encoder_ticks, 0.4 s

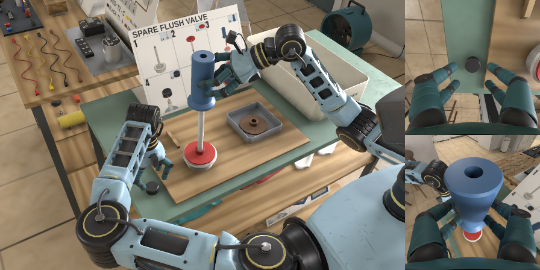R joints 65 0 -34 88 -125 81 -96, 555 118 1115, 38 75 -54, 90 -44 1, 47, tips 19 -31 130, 19 33 131, -19 27 131, -19 -27 131. L joints 79 55 -80 90 -96 90 -47, 517 296 865, 0 -1 -100, 15 -99 1, 48, tips 19 32 131, 19 -32 131, -19 -32 131, -19 32 131. Torso joints 629. Base. Camera -114 444 1676, 63 -30 -71, -41 -91 3
2793,2044,1659,3047,624,2965,959,47,19,-31,130,19,33,131,-19,27,131,-19,-27,131,2947,2675,1132,3074,954,3073,1516,48,19,32,131,19,-32,131,-19,-32,131,-19,32,131,629,0,0,2048

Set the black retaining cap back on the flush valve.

2782,2049,1656,3054,622,2960,957,32,19,-4,120,17,-10,111,-21,-7,116,-21,8,116,2933,2673,1126,3069,944,3056,1514,40,19,28,131,19,-27,130,-19,-27,130,-19,27,130,629,0,0,2048
